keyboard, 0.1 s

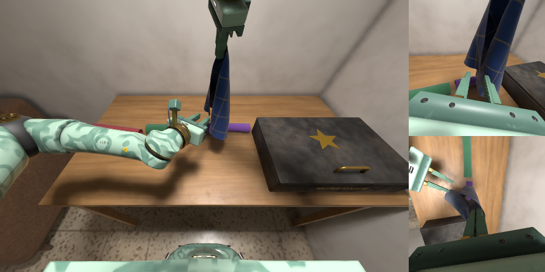R 42 137 412, -3 95 32, -23 -32 92, 2. L -7 325 353, 47 30 83, 87 0 -49, 28. Base. Head 0 50. Camera 529, 0 77 64, 100 0 0

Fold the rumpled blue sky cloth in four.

R> x2 L> d3 r7 w6
